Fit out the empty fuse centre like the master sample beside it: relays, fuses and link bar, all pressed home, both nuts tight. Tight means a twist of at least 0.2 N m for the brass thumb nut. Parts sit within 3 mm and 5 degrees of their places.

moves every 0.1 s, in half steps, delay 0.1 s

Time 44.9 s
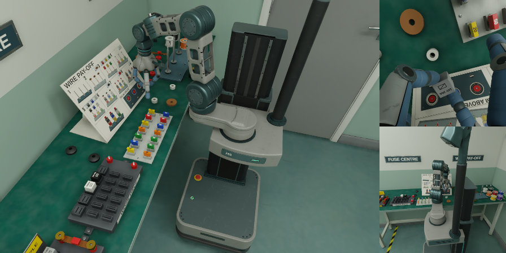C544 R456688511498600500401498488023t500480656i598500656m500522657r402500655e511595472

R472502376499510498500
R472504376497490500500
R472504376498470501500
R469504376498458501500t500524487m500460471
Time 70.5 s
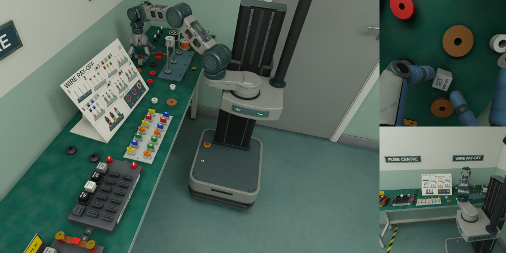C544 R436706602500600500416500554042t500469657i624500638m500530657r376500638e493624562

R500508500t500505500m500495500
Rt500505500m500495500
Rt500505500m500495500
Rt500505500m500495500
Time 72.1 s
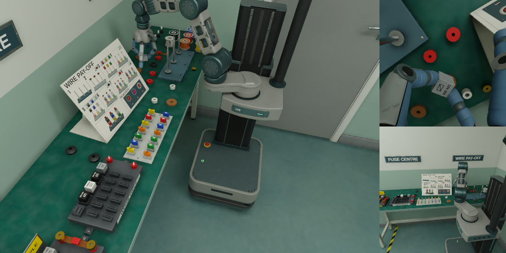C544 R448684572498600500400498501023t500479656i606500652m500522657r394500652e509603539

R527458383499478498500i494500503r497500498
R513470379500502500500
R500480376500522500500
R492488375500534500500i497500501
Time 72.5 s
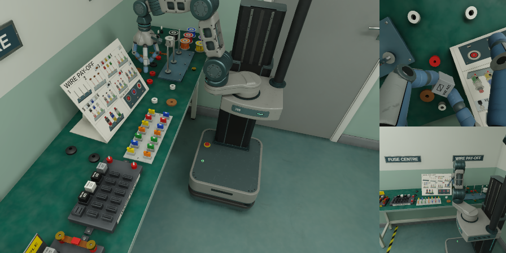C544 R453676548498600500400498492023t500479656i600500655m500522657r392500651e519597523

R486496375497536500500
R485504376498524501500
R483510377
R480514377500504503500
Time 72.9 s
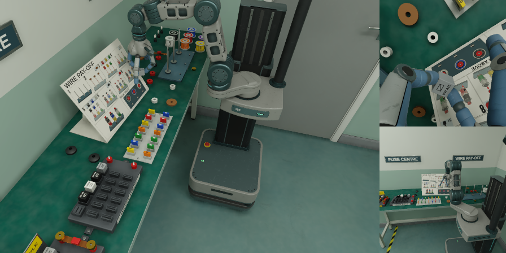C544 R450676521497600501401497512023t500479656i597500656m500522657r392500651e522597511

R480516377500506503500
R482514376498514501500
R482514376498520501500
R482514379498522501500
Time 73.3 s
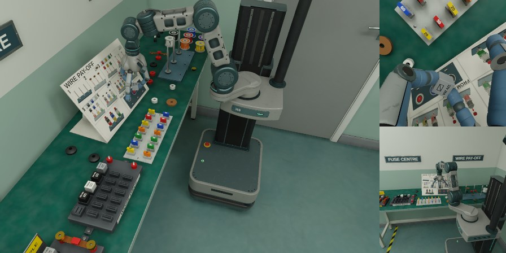C544 R446679495497600501402497520023t500479656i597500656m500522657r392500651e519599501

R483512377500522500500
R483512377500524500500t500523487m500461472r499500499
R483512377498524501500
R483512383498524501500
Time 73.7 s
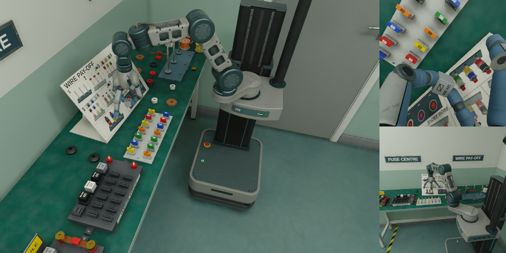C544 R442682470497600502407497536023t500479656i597500656m500521657r391500651e514604489

R485510392500522503500
R487510410500518503500
R492506432498512501500
R494502464498506501500
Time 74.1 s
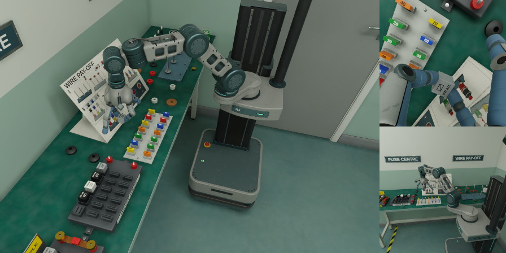C544 R439684448497600502413496550023t500479656i597500656m500521657r391500650e508612477

hold
hold
hold
R500500500
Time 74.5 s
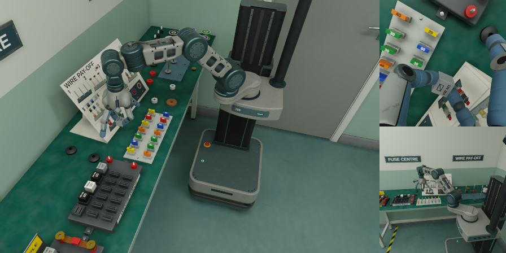C544 R439684445496600502414496551023t500479656i597500656m500521657r391500650e507615474

hold
hold
R500500503
hold
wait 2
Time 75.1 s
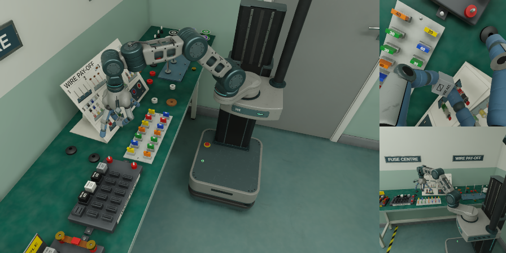C544 R439684446496600502414496551023t500479656i597500656m500521657r391500650e507615474

hold
B505500500
B515500500
B526500500
B535500500
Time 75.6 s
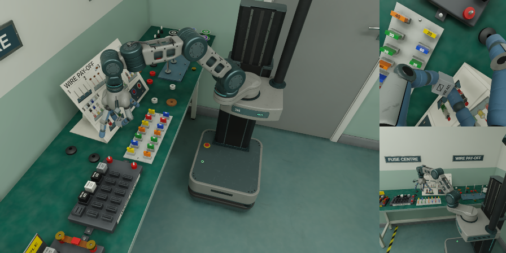C544 R438684443496600502414496551023t500479656i597500656m500521657r391500650e506614472

Rt500523488m500461471 B544500501
B552500501
B558500500
B562500500
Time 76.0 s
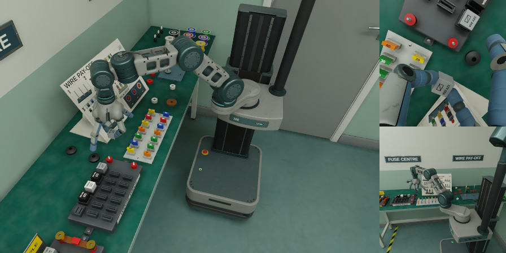C544 R434684425496600502414496551023t500479656i597500656m500521656r391500650e502614453

B565500500
B566500501
B566500501
B564500500
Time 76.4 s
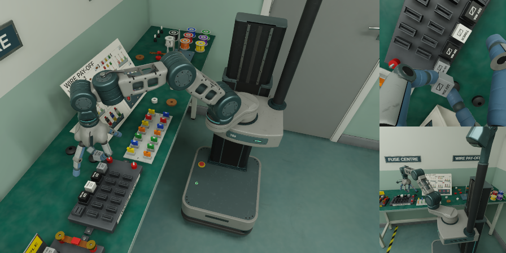C544 R427684397496600502414496551023t500478656i597500656m500521656r391500650e495615426

B560500500
B554500500
B547500500
B538500500
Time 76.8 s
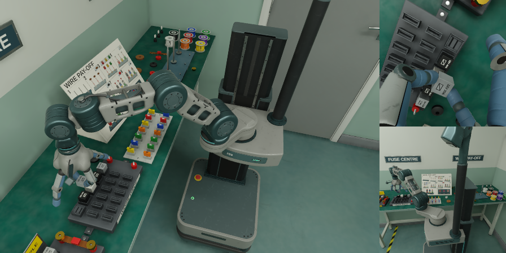C544 R420684371496600502414496551023t500478656i597500656m500521656r391500650e488615400

B529500500
B519500500
B509500500
hold
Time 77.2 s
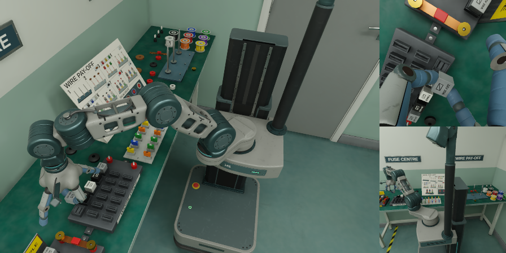C544 R417685358496600502414496551023t500478656i597500656m500521656r391500650e485615387

hold
hold
hold
R501522504
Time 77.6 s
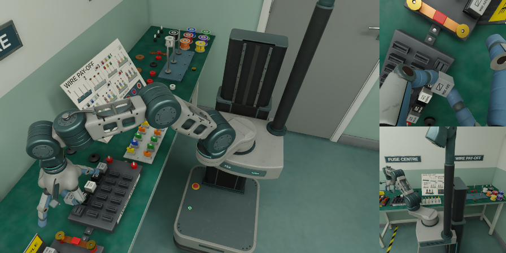C544 R417684358496600502414496551023t500478656i597500656m500521656r391500650e485615386

R501542507t500524486m500462473
R501548507
R499538506
R500524503
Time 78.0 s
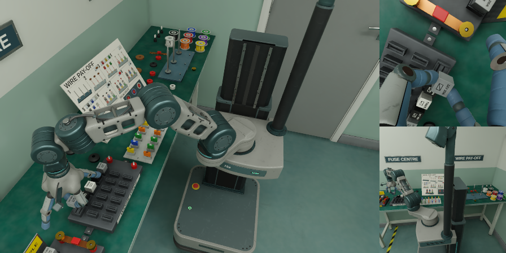C544 R417691359496600502414496551023t500479656i597500656m500521656r391500650e485615387

R500512500
R500504500
hold
hold
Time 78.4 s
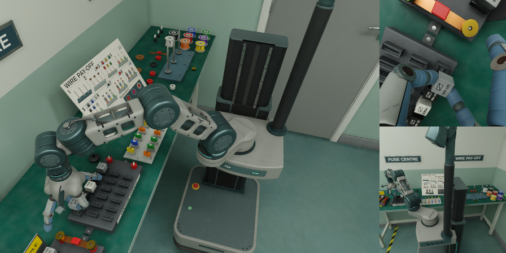C544 R417695359496600502414496551023t500479656i597500656m500521656r391500650e484615387

hold
R502506499499502496500t500529482m500457466
R503512500498504494500t500530481m500456464
R498518501
R498522501
